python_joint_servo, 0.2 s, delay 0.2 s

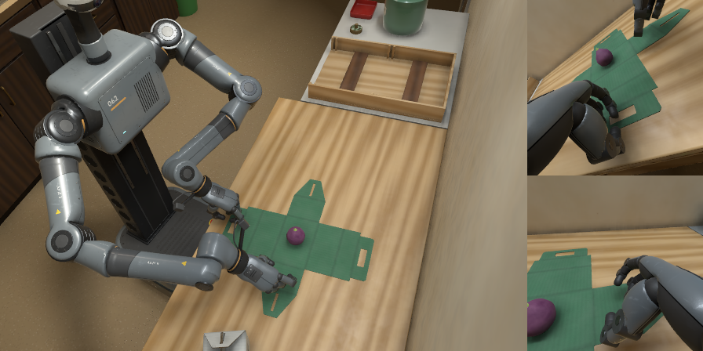R joints 41 52 -42 76 -116 40 -128, 688 -160 794, 11 55 -83, 96 -28 -6, 29, tips 17 16 108, 27 78 109, 6 44 75, -13 40 67. L joints 58 20 -83 108 26 -106 119, 456 -78 773, 0 -1 -100, -92 -39 0, 5, tips 18 -31 107, 25 -61 109, 6 -44 75, -13 -40 67. Torso joints 566. Base. Camera 1004 -581 1859, -39 50 -78, 85 52 -9
right.servo_j([0.714, 0.904, -0.733, 1.323, -2.021, 0.693, -2.229])
right.gripper.move(0.029)
right.move_thumb(0.017, 0.016, 0.108)
right.move_index(0.027, 0.078, 0.109)
right.move_middle(0.006, 0.044, 0.075)
right.move_ring(-0.013, 0.040, 0.067)
left.servo_j([1.014, 0.343, -1.453, 1.889, 0.447, -1.848, 2.082])
left.gripper.move(0.005)
left.move_thumb(0.018, -0.031, 0.107)
left.move_index(0.025, -0.061, 0.109)
left.move_middle(0.006, -0.044, 0.075)
left.move_ring(-0.013, -0.040, 0.067)
torso.move(0.566)
base.move(0.000, 0.000, 0.000)

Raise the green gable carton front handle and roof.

right.servo_j([0.707, 0.899, -0.734, 1.298, -2.011, 0.675, -2.249])
right.gripper.move(0.045)
right.move_thumb(0.017, 0.005, 0.120)
right.move_index(0.028, 0.089, 0.123)
right.move_middle(0.006, 0.044, 0.076)
right.move_ring(-0.013, 0.041, 0.067)
left.servo_j([1.013, 0.357, -1.452, 1.888, 0.455, -1.847, 2.076])
left.move_index(0.025, -0.062, 0.109)
left.move_middle(0.006, -0.044, 0.076)
base.move(0.000, 0.000, 0.001)
